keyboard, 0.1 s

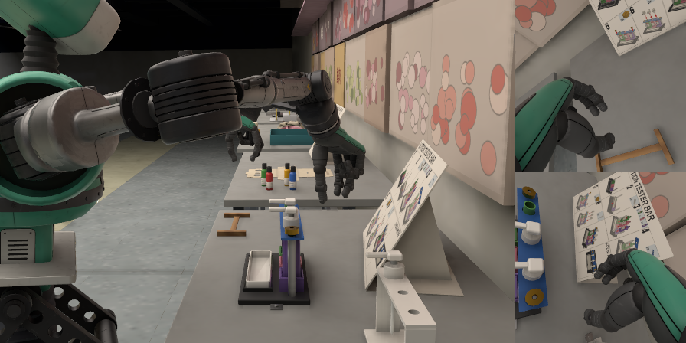R 137 225 1040, 0 100 0, 64 0 77, 48, tips 15 16 125, 24 78 126, 6 78 125, -10 40 66, -22 39 60. L -41 232 1560, 0 100 0, -100 0 -10, 34, tips 15 -22 124, 23 -71 125, 6 -71 125, -10 -41 66, -22 -40 59. Base. Camera 1297, 0 17 98, 100 1 0

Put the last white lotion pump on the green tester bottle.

R> d12 f1 s25 q1 x1
